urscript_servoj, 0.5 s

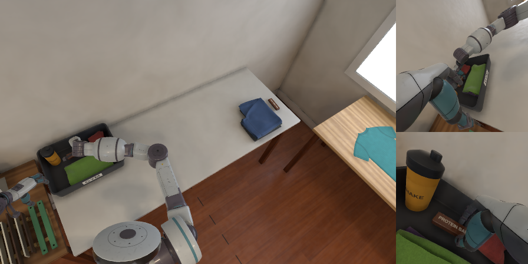R joints 122 17 -86 75 48 -70 64, 965 58 43, 9 0 -100, 100 1 9, 32, tips 21 31 153, 30 83 155, 6 83 154. L joints 148 74 -92 112 110 -61 -11, 686 295 263, 9 -9 -99, -65 75 -13, 94, tips 21 -1 154, 30 -115 155, 6 -115 155. Torso joints 275. Base. Camera -56 -58 1546, 41 -36 -84, -55 -83 8
servoj([2.1241, 0.3001, -1.5003, 1.3163, 0.8365, -1.2256, 1.1112]) # right
rq_move(187) # right
set_thumb([0.021, 0.031, 0.153]) # right
set_index([0.030, 0.083, 0.155]) # right
set_middle([0.006, 0.083, 0.154]) # right
servoj([2.5910, 1.2841, -1.6101, 1.9463, 1.9282, -1.0688, -0.1896]) # left
rq_move(54) # left
set_thumb([0.021, -0.001, 0.154]) # left
set_index([0.030, -0.115, 0.155]) # left
set_middle([0.006, -0.115, 0.155]) # left
set_torso([0.275])
set_base([0.000, 0.000, 0.0000])

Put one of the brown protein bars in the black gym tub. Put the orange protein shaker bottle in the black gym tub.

servoj([2.1094, 0.2993, -1.5021, 1.3140, 0.8229, -1.2164, 1.1164]) # right
rq_move(219) # right
set_thumb([0.022, 0.041, 0.151]) # right
set_index([0.030, 0.077, 0.154]) # right
set_middle([0.006, 0.081, 0.153]) # right
rq_move(53) # left
set_base([0.000, 0.000, -0.0001])
